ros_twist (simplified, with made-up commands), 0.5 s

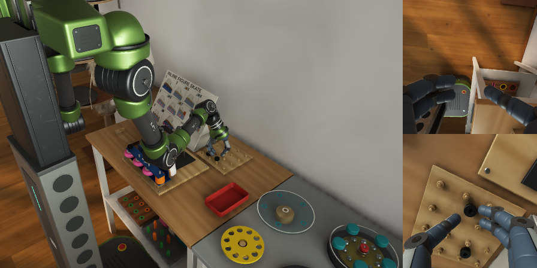R 576 -148 54, 0 0 -100, -44 90 0, 27, tips 0 -23 146, 12 21 146, -12 22 147. L 204 601 81, 0 0 -100, 100 -7 0, 38, tips 0 28 129, 12 -27 131, -12 -27 130. Base. Camera -333 -908 960, 60 57 -56, 71 -71 3

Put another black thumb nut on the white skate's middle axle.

right_twist: {linear: {x: 0.001, y: 0.001, z: -0.055}, angular: {x: 0.00, y: 0.00, z: -0.07}}
right_gripper: {position: 0.027}
right_thumb: {thumb_x: 0.000, thumb_y: 0.000, thumb_z: 0.000}
right_index: {index_x: 0.000, index_y: 0.000, index_z: 0.000}
right_middle: {middle_x: 0.000, middle_y: 0.000, middle_z: 0.000}
left_twist: {linear: {x: 0.000, y: 0.000, z: 0.000}, angular: {x: 0.00, y: 0.00, z: 0.00}}
left_gripper: {position: 0.039}
left_thumb: {thumb_x: 0.000, thumb_y: 0.000, thumb_z: 0.000}
left_index: {index_x: 0.000, index_y: 0.000, index_z: 0.000}
left_middle: {middle_x: 0.000, middle_y: 0.000, middle_z: 0.000}
cmd_vel: {linear: {x: 0.000, y: 0.000}, angular: {z: 0.000}}
